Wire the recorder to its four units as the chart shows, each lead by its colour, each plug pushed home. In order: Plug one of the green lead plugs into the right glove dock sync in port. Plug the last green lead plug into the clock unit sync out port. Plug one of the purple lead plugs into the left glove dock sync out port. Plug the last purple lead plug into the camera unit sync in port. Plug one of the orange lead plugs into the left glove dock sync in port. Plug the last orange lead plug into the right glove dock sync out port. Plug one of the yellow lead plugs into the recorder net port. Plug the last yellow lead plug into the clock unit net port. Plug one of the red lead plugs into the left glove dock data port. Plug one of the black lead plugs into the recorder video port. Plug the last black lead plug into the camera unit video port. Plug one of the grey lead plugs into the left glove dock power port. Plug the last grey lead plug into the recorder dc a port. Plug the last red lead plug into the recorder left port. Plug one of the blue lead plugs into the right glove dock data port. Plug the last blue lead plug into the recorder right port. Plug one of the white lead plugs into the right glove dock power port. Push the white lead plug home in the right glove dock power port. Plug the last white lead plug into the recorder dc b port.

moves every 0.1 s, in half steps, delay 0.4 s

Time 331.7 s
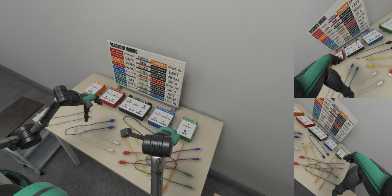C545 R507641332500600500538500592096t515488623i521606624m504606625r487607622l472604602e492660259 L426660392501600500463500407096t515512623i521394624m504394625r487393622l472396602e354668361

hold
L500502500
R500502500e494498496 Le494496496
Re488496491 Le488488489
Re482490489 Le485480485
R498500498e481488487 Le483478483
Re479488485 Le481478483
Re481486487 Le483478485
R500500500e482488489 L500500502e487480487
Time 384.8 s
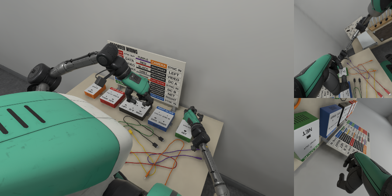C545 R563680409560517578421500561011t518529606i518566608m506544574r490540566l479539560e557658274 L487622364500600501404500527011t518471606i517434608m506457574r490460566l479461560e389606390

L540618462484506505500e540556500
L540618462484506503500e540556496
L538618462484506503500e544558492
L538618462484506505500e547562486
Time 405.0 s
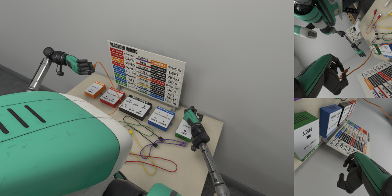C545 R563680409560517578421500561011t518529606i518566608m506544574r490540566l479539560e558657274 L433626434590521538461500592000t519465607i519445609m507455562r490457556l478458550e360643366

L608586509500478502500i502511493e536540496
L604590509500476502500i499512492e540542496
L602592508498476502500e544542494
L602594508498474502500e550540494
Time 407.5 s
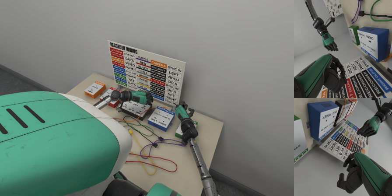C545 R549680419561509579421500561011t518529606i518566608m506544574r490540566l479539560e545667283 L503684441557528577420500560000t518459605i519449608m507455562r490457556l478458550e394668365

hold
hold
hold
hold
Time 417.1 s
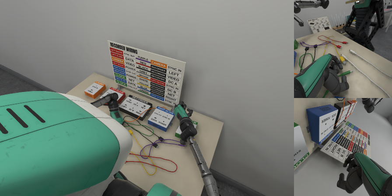C545 R550679418560517578421500561011t518529606i518566608m506544574r490540566l479539560e552661283 L436727403466587465428500570011t517472606i517434608m506457574r490460566l479461560e396658375

hold
hold
Lt499500501
Lt499495500i500505500
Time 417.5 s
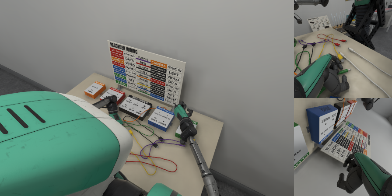C545 R551679418560517578421500561011t518529606i518566608m506544574r490540566l479539560e552661283 L435729403466587465428500570011t518472606i517435607m506457574r490460566l479461560e396658374

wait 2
Li501505500
hold
Lt500499501i501505501
L500500498t500498501i500505500
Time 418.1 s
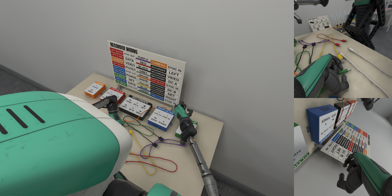C545 R551679418560517578421500561011t518529606i518566608m506544574r490540566l479539560e552661283 L435729403466587465428500570006t518468606i518438608m506457574r490460566l479461560e396658374

L500494498t500497501i500505500
L498488498t499498500i500505499
L498478500t500499498i501502498
L500470500t500497497i501504497m500500497r500500498l500500498
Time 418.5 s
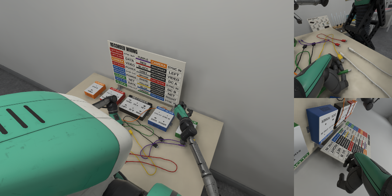C545 R551679418560517578421500561011t518529606i518566608m506544574r490540566l479539560e552661283 L435729403466587465428500570002t518467606i519442608m506457574r490460566l479461560e396658374

L500466500t501498498i501502498r500500497
L500472500t500497499i500503499m500500497l501500497
L500484500m500500497r500500497
Lt500497499m500500497r500500497l501499498
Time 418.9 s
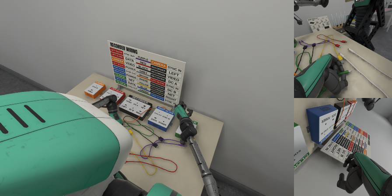C545 R551679418560517578421500561011t518529606i518566608m506544574r490540566l479539560e552661283 L435726402466587465428500570000t517466606i519445608m506457574r490460566l479461560e394658374

Lm500500497l500500498
hold
L500480498504502496500t501495498i501504498m500500497r500499498l500499498e480492503
L500442498511510488500i501505498r500499498l500499498
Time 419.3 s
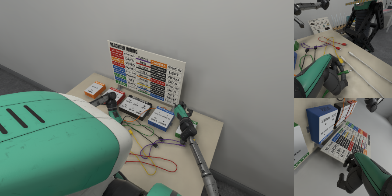C545 R551679418560517578421500561011t518529606i518566608m506544574r490540566l479539560e552661283 L435722402466587465428500570000t517465606i519446608m506457570r490460562l479461556e392657374

L498408500519518481500t501494497m500500497r500499498l500499498e432466501
L498392500523522477500i501506497m500499498r500499498l500499498e428454503
L498388498523526471500t501493496i501507496m500499498e434450503
L498386496523530467500t501492496r499499498
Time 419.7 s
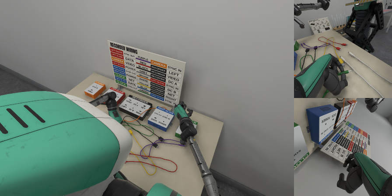C545 R551679418560517578421500561011t518529606i518566608m506544574r490540566l479539560e552661283 L435720402467588466428500570000t518465606i519446608m506457567r490460560l479460555e391657374

L498386498524532463500t501491496i502508495m500499499l500499499
L498386498522534461500t501490495i502509494r499499499
L498388498520534459500t501489494i502510493r500499499
L498388500518532457500i501511493
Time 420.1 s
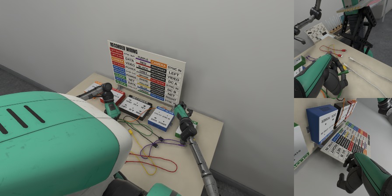C545 R551679418560517578421500561011t518529606i518566608m506544574r490540566l479539560e552661283 L436698403481597486442500581000t518465606i519446608m506456564r490459558l478459552e374646375

L498388500514532455500r500499499
L498390500512530452500
L498392498512528450500
L496392500510524448500e478476491
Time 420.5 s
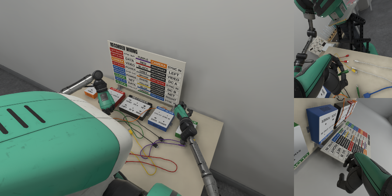C545 R551679418560517578421500561011t518529606i518566608m506544574r490540566l479539560e552661283 L437678403504600502460499592000t518465606i520446608m506455563r490458556l478458551e367640374

L496392500508522448500e484480493
L496392500506520446500e492488498
L498394500504518446500e498502498
L498398500502516446500e506510502
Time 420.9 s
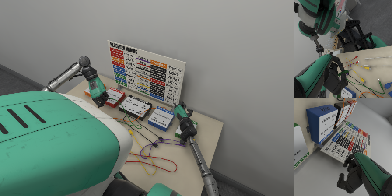C545 R551679418560517578421500561011t518529606i518566608m506544574r490540566l479539560e552661283 L438655403537593508480500598000t518465606i520446608m506455563r490457556l478458551e361634372

L498406502500512456500e514506511
L498420502499506476500e519496519
L500428500e523488523
L502436500500500498500t501490495i501510494m500500499e523482523
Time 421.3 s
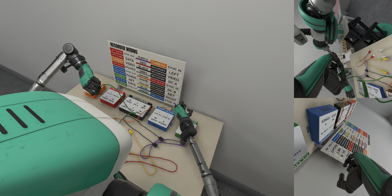C545 R551679418560517578421500561011t518529606i518566608m506544574r490540566l479539560e552661283 L438629403572569504495499600000t518465606i520446608m506455563r490457556l478458551e359632371

L502440500t501494497i500507496e521478523
L500444500t500495498i500505497
L500446500
L500446500
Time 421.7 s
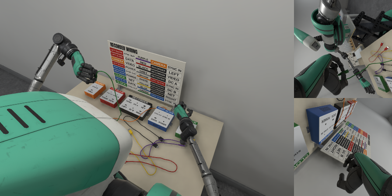C545 R551679418560517578421500561011t518529606i518566608m506544574r490540566l479539560e552661283 L438613403582558501499500600000t518465606i520446608m506455563r490457556l478458551e363630375

L500446500
L500444498
L500438498
L500430498
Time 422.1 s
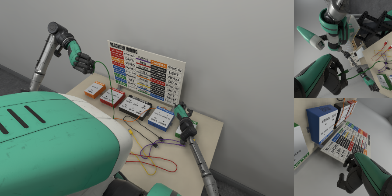C545 R551679418560517578421500561011t518529606i518566608m506544574r490540566l479539560e552661283 L439601403582558501499500600000t518465606i519446608m506455562r490457556l478458551e368626380

L500420500e527444519
L500408498e517422513
L500404498e504408502
Re502498500 L500410496t500494497i501506496e500408492
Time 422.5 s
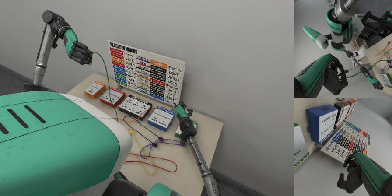C545 R551679418560517578421500561011t518529606i518566608m506544574r490540566l479539560e552661283 L438591403582558500499500600000t518465606i519446608m506455562r490457556l478458551e373622383

L498426498502500498500t501493497i502507496e497418488
L498444498t501492496i502508495e495436486
L498466500e495460488
L500484500t500495498i500505497
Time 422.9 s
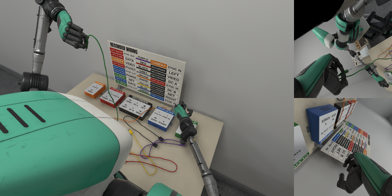C545 R551679418560517578421500561011t518529606i518566608m506544574r490540566l479539560e552661283 L439571403582558500499501600000t518465606i519446608m506455562r490457556l478458551e377603385

L500496500
hold
hold
hold
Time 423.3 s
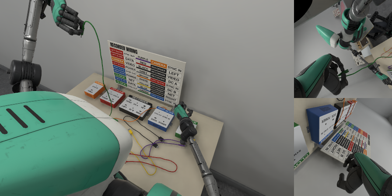C545 R551679418560517578421500561011t518529606i518566608m506544574r490540566l479539560e552661283 L438561403582558500500500600000t518465606i520446608m506455562r490457556l478458551e377594383

hold
hold
hold
hold
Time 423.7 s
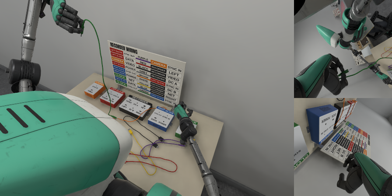C545 R551679418560517578421500561011t518529606i518566608m506544574r490540566l479539560e552661283 L438561403582557501499500600000t518465606i519446608m506455562r490457556l478458551e377594383

hold
hold
hold
hold
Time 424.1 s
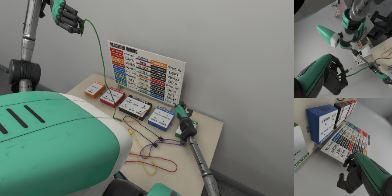C545 R551679418560517578421500561011t518529606i518566608m506544574r490540566l479539560e552661283 L438561403582557501499500600000t518465606i519446608m506455562r490457556l478458551e377594383

hold
hold
hold
hold
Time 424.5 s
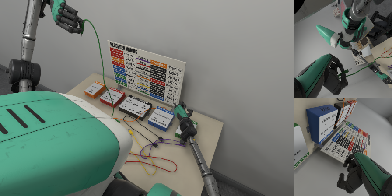C545 R551679418560517578421500561011t518529606i518566608m506544574r490540566l479539560e552661283 L438561403582557501499500600000t518465606i519446608m506455562r490457556l478458551e377594383

hold
hold
hold
hold
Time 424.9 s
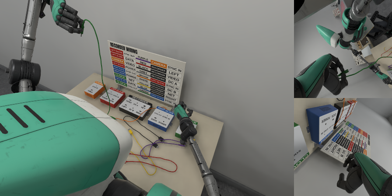C545 R551679418560517578421500561011t518529606i518566608m506544574r490540566l479539560e552661283 L438561403582557501499500600000t518465606i519446608m506455562r490457556l478458551e377594383

hold
hold
hold
hold
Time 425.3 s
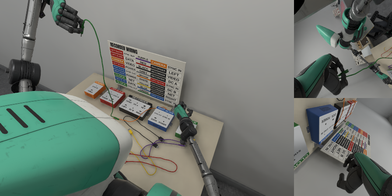C545 R551679418560517578421500561011t518529606i518566608m506544574r490540566l479539560e552661283 L438561403582557501499500600000t518465606i519446608m506455562r490457556l478458551e377594383

hold
hold
hold
hold
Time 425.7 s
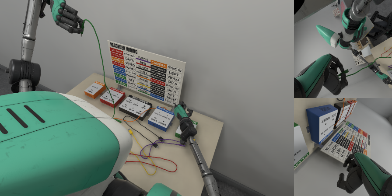C545 R551679418560517578421500561011t518529606i518566608m506544574r490540566l479539560e552661283 L438561403582557501499500600000t518465606i519446608m506455562r490457556l478458551e377594383

hold
hold
hold
hold
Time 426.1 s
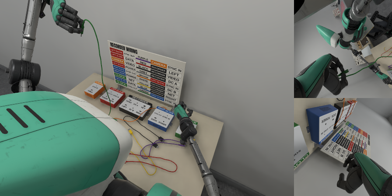C545 R551679418560517578421500561011t518529606i518566608m506544574r490540566l479539560e552661283 L438561403582557501499500600000t518465606i519446608m506455562r490457556l478458551e377594383

hold
hold
hold
hold
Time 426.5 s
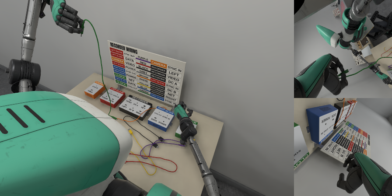C545 R551679418560517578421500561011t518529606i518566608m506544574r490540566l479539560e552661283 L438561403582557501499500600000t518465606i519446608m506455562r490457556l478458551e377594383

hold
L508508508500500492500
L513516519501500482500
L513520521499500476500
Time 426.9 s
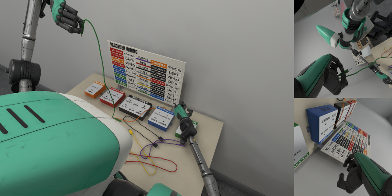C545 R551679418560517578421500561011t518529606i518566608m506544574r490540566l479539560e552661283 L438561403582557501499500600000t518465606i519446608m506455562r490457556l478458551e377594383

L509520514499500476500
L506522508501500476500
L502522502501500476500
L504532506501500476500
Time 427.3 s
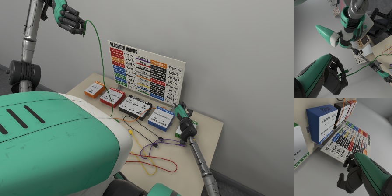C545 R551679418560517578421500561011t518529606i518566608m506544574r490540566l479539560e552661283 L440562405585553501499499600000t518465606i519446608m506455562r490457556l478458551e376596383

L509544512499502476500e465536480
L513562519499502478500t501495497i501506496
L513574519499500482500t501495498i500505497e471544481
L507580512501500488500e477548483
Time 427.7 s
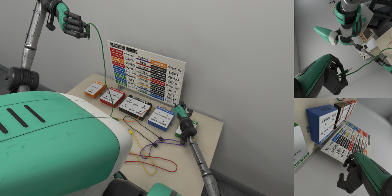C545 R551679418560517578421500561011t518529606i518566608m506544574r490540566l479539560e552661283 L442567407593535501499500600000t518465606i519446608m506455562r490457556l478458551e368605381

L504582504i501505497e479542483
L500580500e479534481
L500580500e481532481
L500578500e485534481
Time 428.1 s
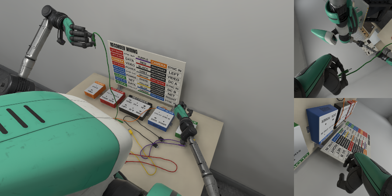C545 R551679418560517578421500561011t518529606i518566608m506544574r490540566l479539560e552661283 L445580410598522501499500600000t519465606i519446608m506455562r490457556l478458551e362613377

L506582502e491536486
L532592507e516558501
L563602517500498502500e547584516
L585600524500494502500i501506496e569600519
